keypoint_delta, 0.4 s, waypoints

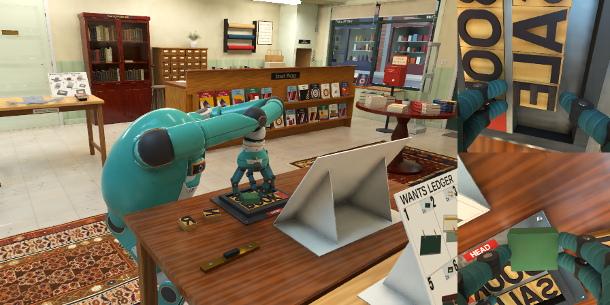R 75 435 949, -1 100 1, -99 -1 -16, 45, tips 0 -31 145, 12 31 146, -12 31 146. L 122 487 1114, 12 98 -16, -56 20 80, 53, tips 0 35 145, 12 -35 146, -12 -35 146. Base. Camera 529, 1 30 95, 100 -2 0

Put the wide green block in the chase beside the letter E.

R500500500486500496515500501t500516495i500488497m500488497 L502475501486503516506498487t500509500i500492500m500492500 B500499500
